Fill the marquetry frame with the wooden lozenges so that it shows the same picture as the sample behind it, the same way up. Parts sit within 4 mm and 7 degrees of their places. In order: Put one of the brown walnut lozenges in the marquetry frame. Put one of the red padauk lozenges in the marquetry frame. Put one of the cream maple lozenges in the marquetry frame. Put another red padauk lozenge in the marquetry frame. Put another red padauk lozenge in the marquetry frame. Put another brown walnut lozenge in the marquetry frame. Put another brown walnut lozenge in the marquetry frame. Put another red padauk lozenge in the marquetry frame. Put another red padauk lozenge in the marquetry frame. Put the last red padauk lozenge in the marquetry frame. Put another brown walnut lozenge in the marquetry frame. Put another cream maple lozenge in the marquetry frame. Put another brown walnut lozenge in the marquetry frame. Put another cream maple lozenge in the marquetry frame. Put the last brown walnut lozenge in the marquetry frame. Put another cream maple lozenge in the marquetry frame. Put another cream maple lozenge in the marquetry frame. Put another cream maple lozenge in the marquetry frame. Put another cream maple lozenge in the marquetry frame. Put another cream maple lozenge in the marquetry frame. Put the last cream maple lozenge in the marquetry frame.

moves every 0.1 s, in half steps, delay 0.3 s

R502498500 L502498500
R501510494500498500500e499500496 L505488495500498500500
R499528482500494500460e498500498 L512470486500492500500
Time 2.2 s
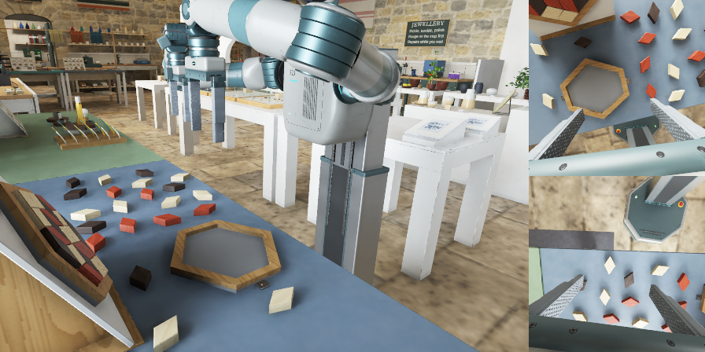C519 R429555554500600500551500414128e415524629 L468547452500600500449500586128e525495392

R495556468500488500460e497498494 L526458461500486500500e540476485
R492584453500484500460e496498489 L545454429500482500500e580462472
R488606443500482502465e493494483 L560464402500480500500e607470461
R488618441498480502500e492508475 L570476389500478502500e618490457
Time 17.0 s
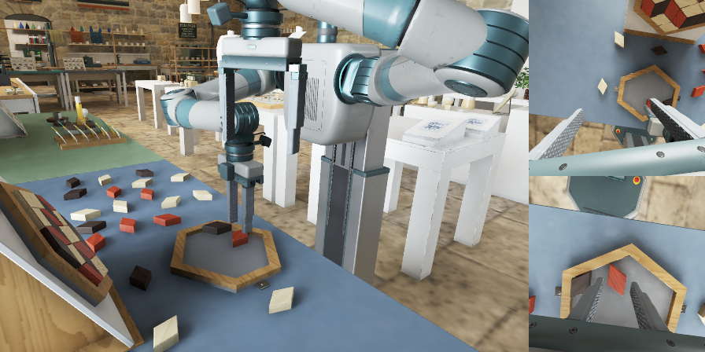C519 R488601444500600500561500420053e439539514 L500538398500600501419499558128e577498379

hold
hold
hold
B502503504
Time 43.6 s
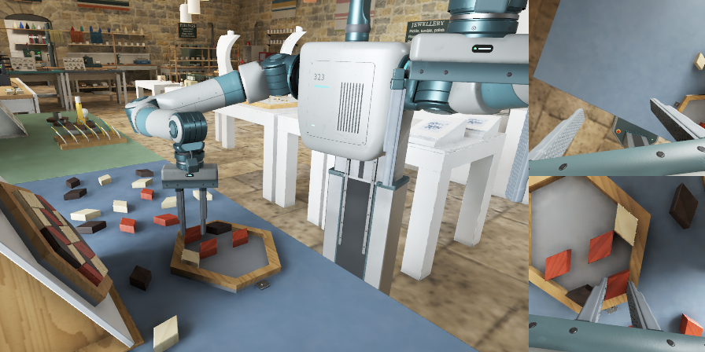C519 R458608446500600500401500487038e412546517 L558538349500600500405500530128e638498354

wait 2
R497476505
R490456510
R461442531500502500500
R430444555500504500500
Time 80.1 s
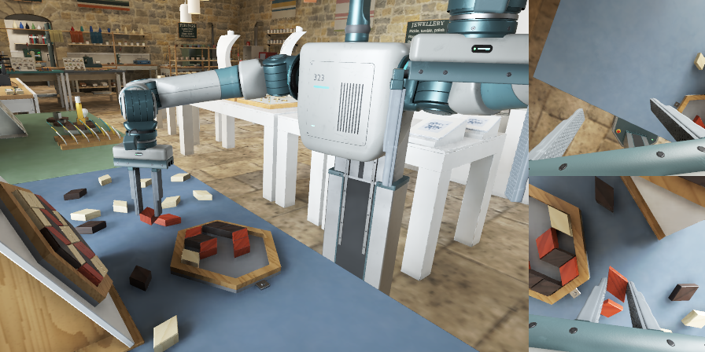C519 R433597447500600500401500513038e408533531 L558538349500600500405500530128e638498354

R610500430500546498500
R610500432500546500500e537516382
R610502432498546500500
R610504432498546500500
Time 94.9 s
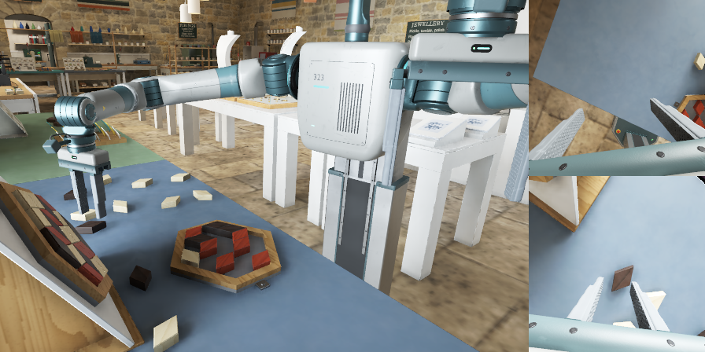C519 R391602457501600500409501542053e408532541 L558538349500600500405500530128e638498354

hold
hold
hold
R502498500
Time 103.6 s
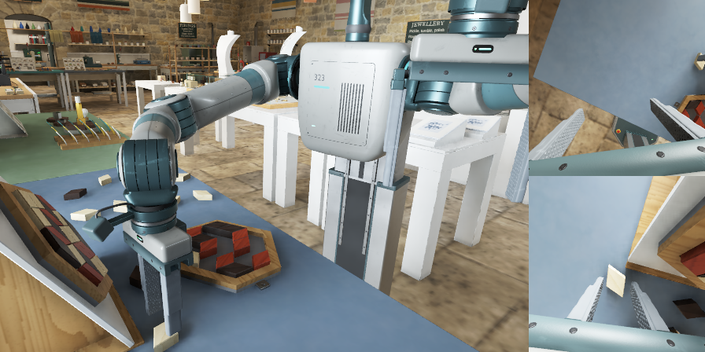C519 R462605365500600500429500571053e449536450 L558538349500600500405500530128e638498354

R506532501500496500500
R506534501
R503522504
R501508504
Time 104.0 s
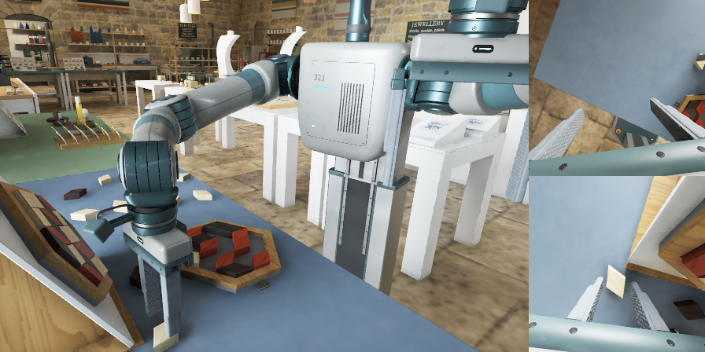C519 R462605365500600500429500571053e449536450 L558538348500600500405500530128e638498354

hold
hold
R500498502500500500482
hold
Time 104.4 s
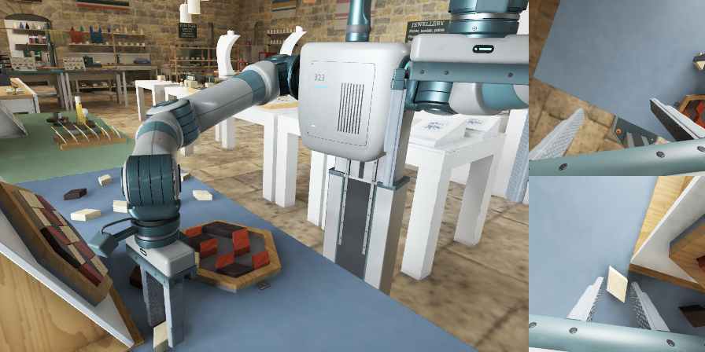C519 R463610365500600500428500570053e450539449 L558538348500600500405500530128e638498354

hold
hold
R501494504
R501478504
R504460510500498500500
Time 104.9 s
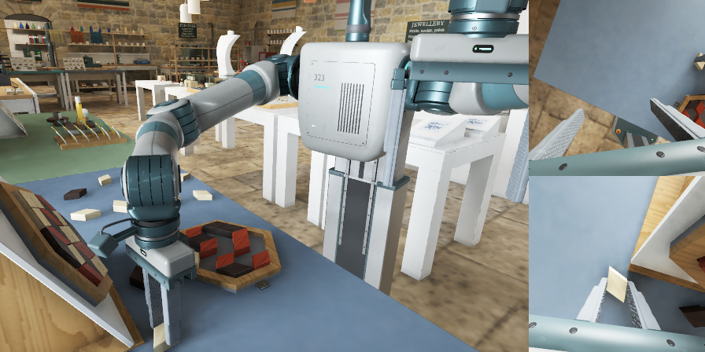C519 R463610365500600500428500570038e450539449 L558538348500600500405500530128e638498354

R513440528500486500500
R527430552500470500500
R540438578500458500500
R551454595502454498500
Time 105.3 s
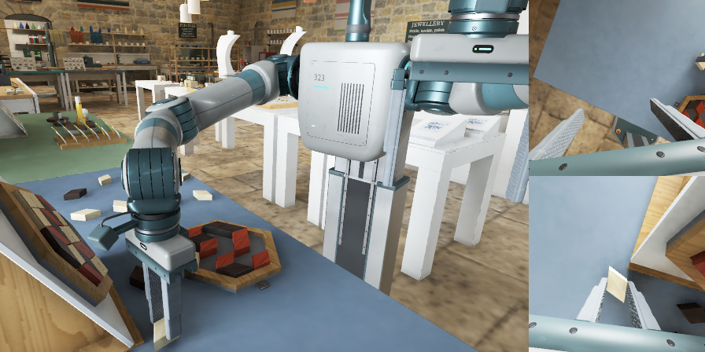C519 R463607365500600500428500569038e450537449 L558538348500600500405500530128e638498354

R557476606502454498500
R559488610502452498500
R562496611502452498500
R562500613504452499500
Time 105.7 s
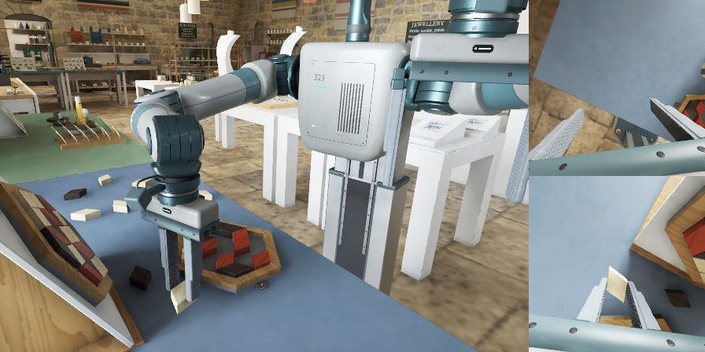C519 R470597377499600499414500551038e441534456 L558538349500600500405500530128e638498354

R562502613504452499500
R562506611504452499500
R557510606502452498500
R553516596502454498500
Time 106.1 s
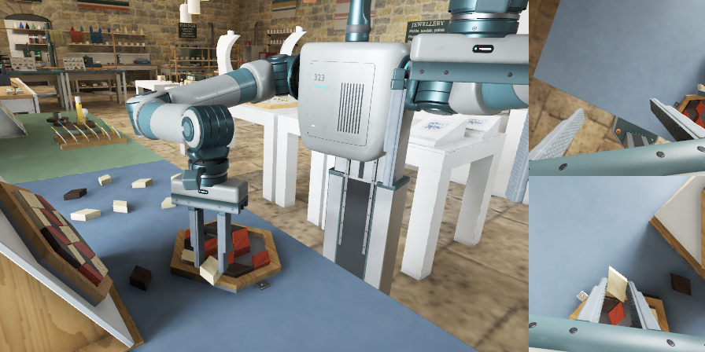C519 R479597394499600499404500527038e433536465 L558538349500600500405500530128e638498354

R542520580502458498500
R533522559502466500500
R520516535502478500500
R511510518
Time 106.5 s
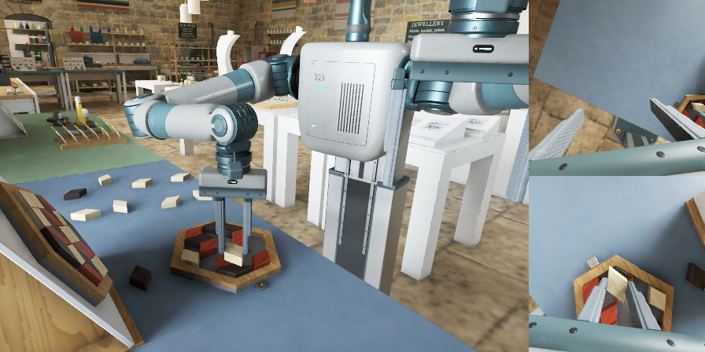C519 R487598409500600499400500503038e429538471 L558538349500600500405500530128e638498354

hold
hold
hold
R499504506500498500500
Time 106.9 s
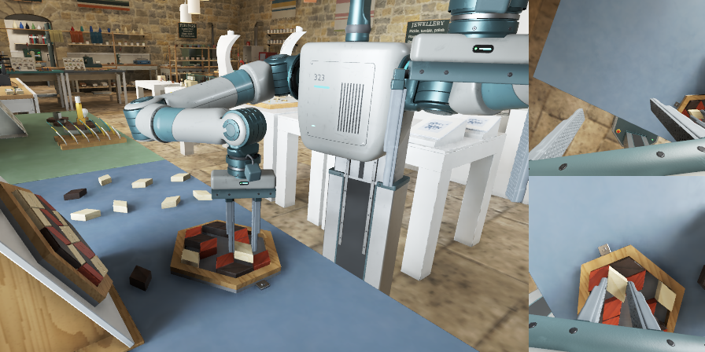C519 R492601416500600500401500488038e428540472 L558538348500600500405500530128e638498354

R497510507
R497518507
R499522504
R500522502
R500520502
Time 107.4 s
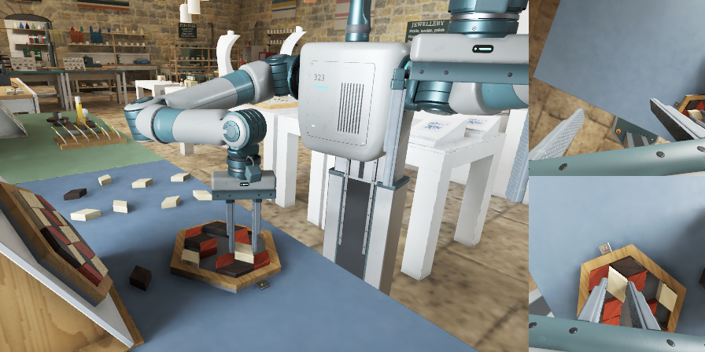C519 R492602417500600500401500487038e428541473 L558538348500600500405500530128e638498354

R500514502
R499508504498500500515
R499502504
hold
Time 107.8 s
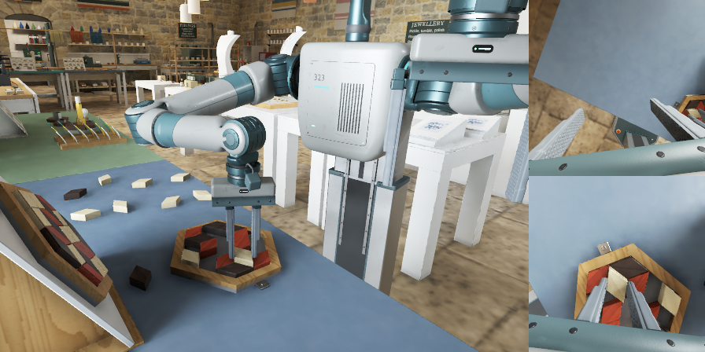C519 R492606417500600500401500487038e428543473 L558538348500600500405500530128e638498354

R500498502
hold
hold
hold
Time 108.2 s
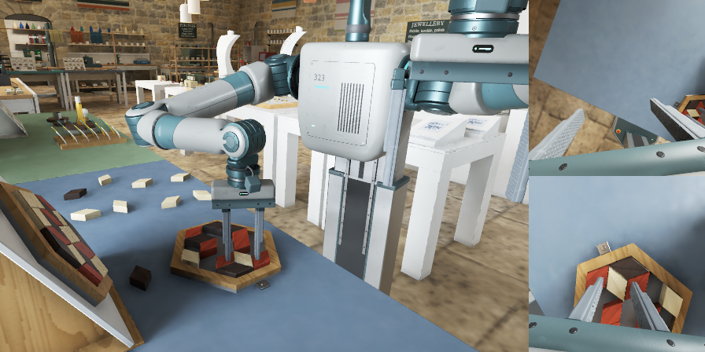C519 R492607417500600500401500487053e428544474 L558538348500600500405500530128e638498354

R495478507
R484458513
R453448534
R420452556500502500500
R395468575502504500500
R382482583
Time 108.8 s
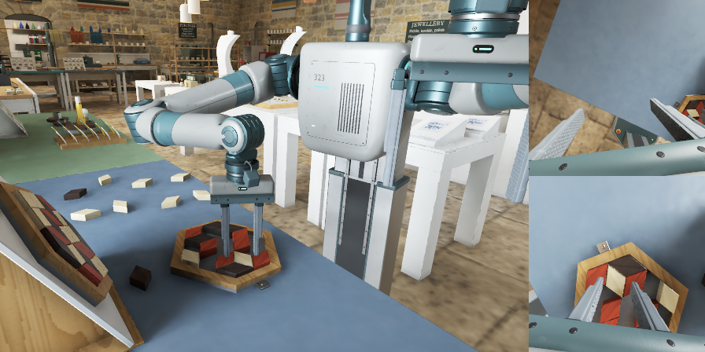C519 R490603418500600500401500487053e428542474 L558538348500600500405500530128e638498354

R379492586500504500500
R379496586500504500500
R379498586500506500500
R379498586e465478638
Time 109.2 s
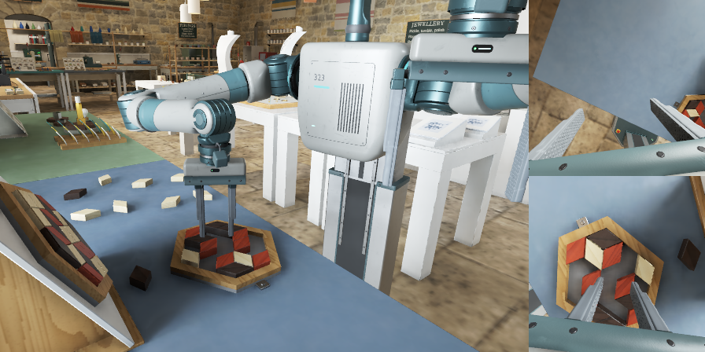C519 R473598429500600500401500488053e418538489 L558538349500600500405500530128e638498354

R379498586502504500500e473476637
R379498586500504500500e481472635
R377498586500504500500e490478630
R379498586500506502500e495480627
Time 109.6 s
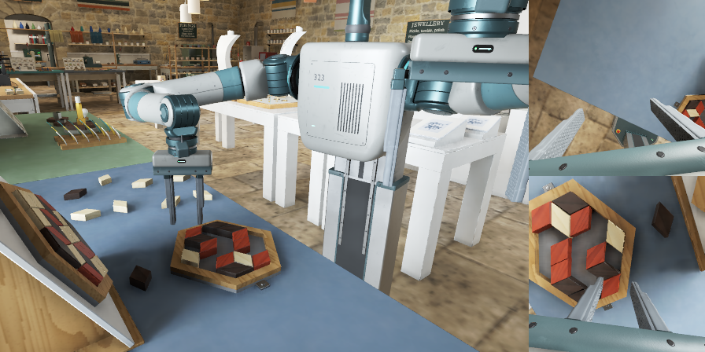C519 R453598443500600500400500491053e410535513 L558538349500600500405500530128e639498354

R379498586e502482617
R379498586500504502500e507478610
R378500584500504500500
R378498584500506500500
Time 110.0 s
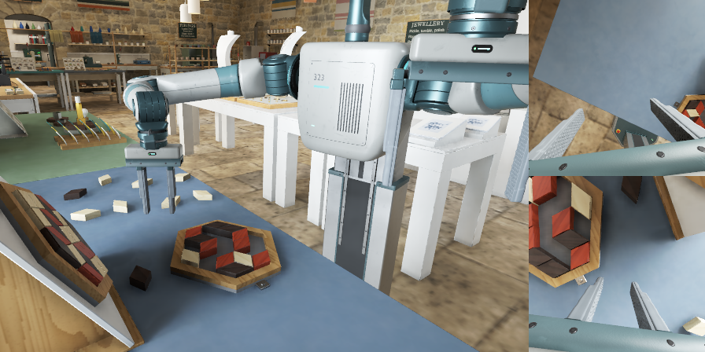C519 R436598454501600500400501493053e407531535 L558538349500600500405500530128e638498354

R379498586
R379498586500504502500
R379498586500504502500
R378498584500504502500
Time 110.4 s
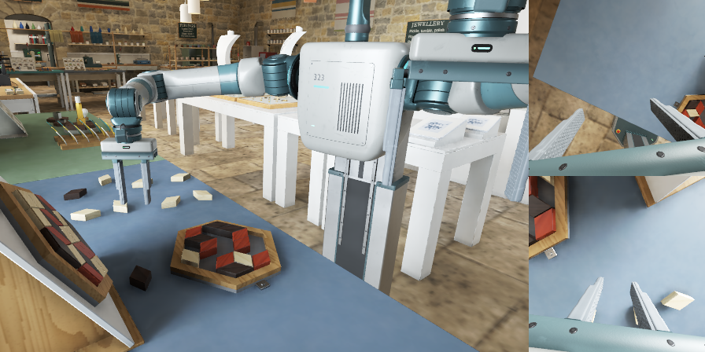C519 R415598468501600500400501496053e409528553 L558538349500600500405500530128e638498354

R378498584500506502500
R380498583
R381498585500506502500
R381498585
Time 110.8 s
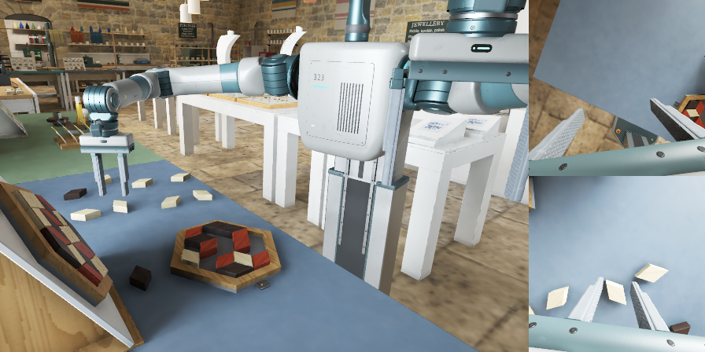C519 R393598483501600500400501498053e412526566 L558538349500600500405500530128e638498354

R379500586500504502500e501492506
R380506583500504502500
R388512578500504502500
R399520572500504502500
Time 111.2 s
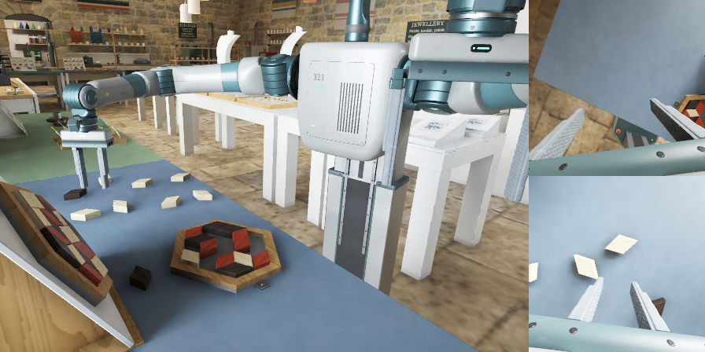C519 R373598497501600500400501501053e414525571 L558538349500600500405500530128e638498354

R418528557500504502500
R442534540
R468526524
hold
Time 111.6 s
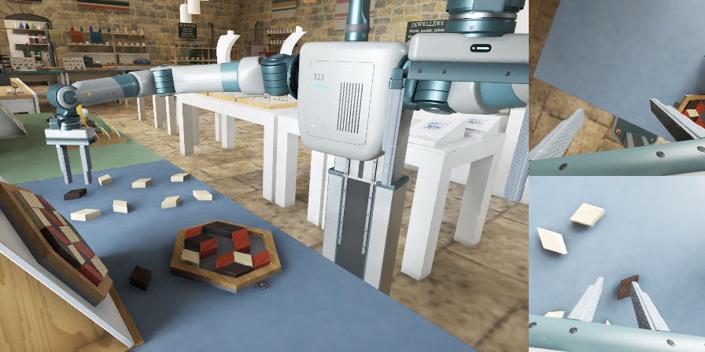C519 R356600509501600499400501503053e414524571 L558538349500600500405500530128e638498354

R496502503
hold
hold
hold
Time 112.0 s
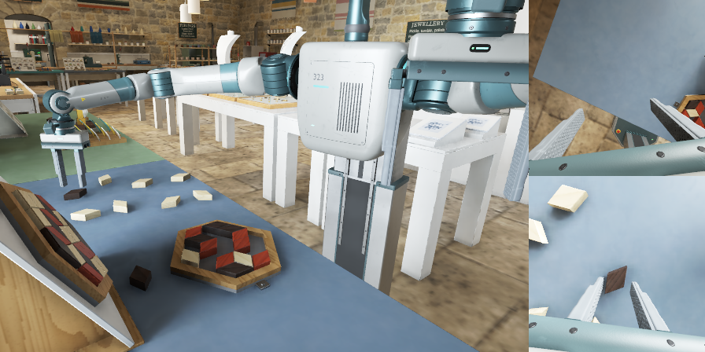C519 R348605514501600500400501504053e413526569 L558538349500600500405500530128e638498354

hold
hold
R506496497
hold
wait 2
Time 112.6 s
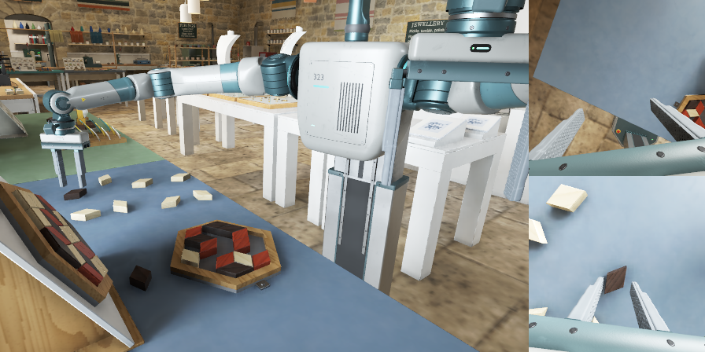C519 R348605514500600500400500504053e413526569 L558538349500600500405500530128e638498354

hold
R506516501500502502500
R508532501500504502500
R509532503
R504520501500502500500
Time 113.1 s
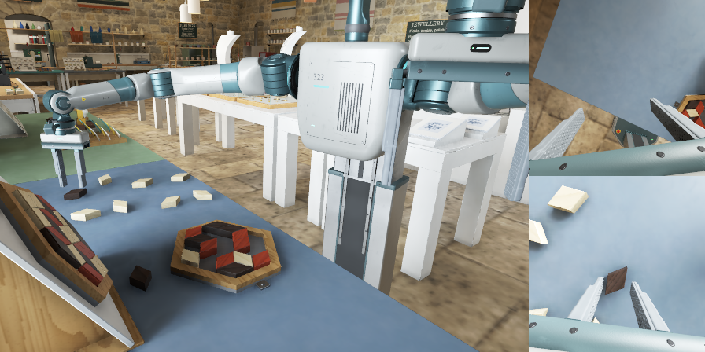C519 R348605514500600500400500504053e413526569 L558538349500600500405500530128e638498354

hold
R502502500
hold
R502498502500500500482
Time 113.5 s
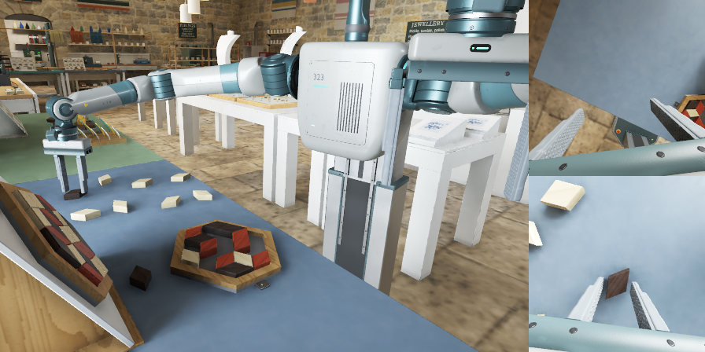C519 R349610514500600500400500506053e413527569 L558538349500600500405500530128e638498354

hold
hold
hold
R502494500
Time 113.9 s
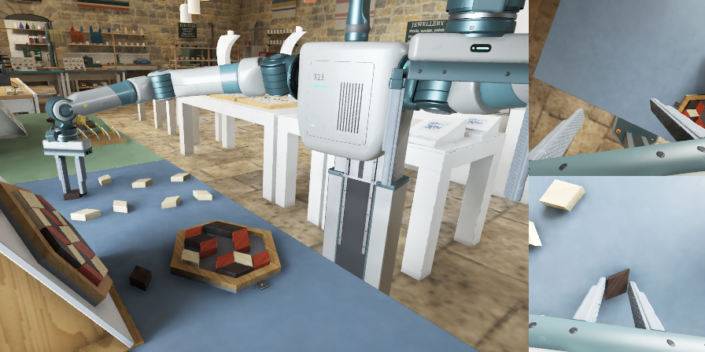C519 R349610514500600500400500506038e413528568 L558538349500600500405500530128e638498354

R504476499
R511452494500502500500
R535432478500508500500
R563426455500514500500
R592440435500518500500
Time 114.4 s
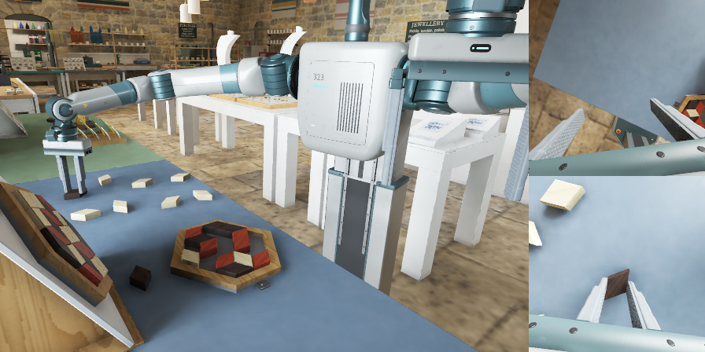C519 R349609514500600500400500506038e413527569 L558538349500600500405500530128e638498354

R609460424500520500500
R618480419500522500500e497496494
R622492416500522498500e493498483
R622496416500522498500
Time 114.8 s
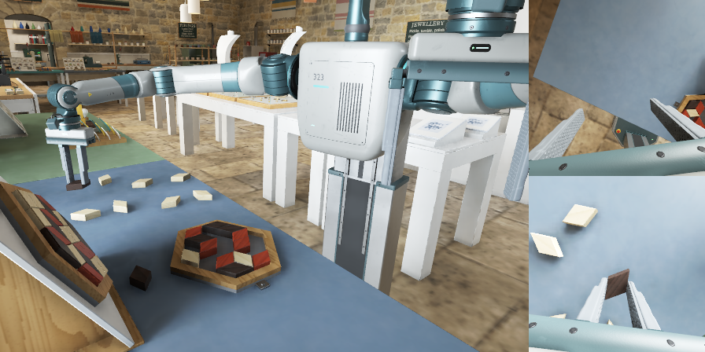C519 R355600509500600500401500511038e414524572 L558538349500600500405500530128e638498354

R623498414500522498500
R623498414500522498500
R624500416500522498500
R622500416500522498500
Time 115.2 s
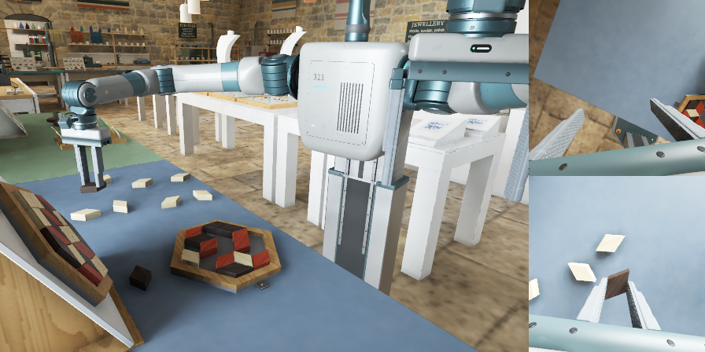C519 R376597494499600500403499524038e413524571 L558538349500600500405500530128e638498354

R622498416500522498500
R621498414498522498500e481510426
R622498416498522498500e483514414
R620498417500522498500e484514407
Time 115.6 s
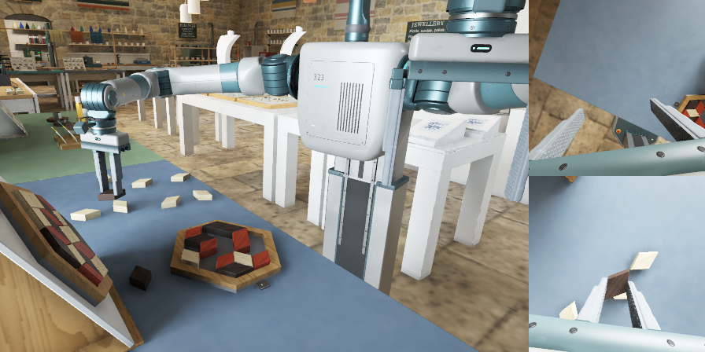C519 R393597482499600501406499535038e411526564 L558538349500600500405500530128e638498354

R620498418500522498500
R620498417500522500500
R622498416500522500500
R620498417500522500500
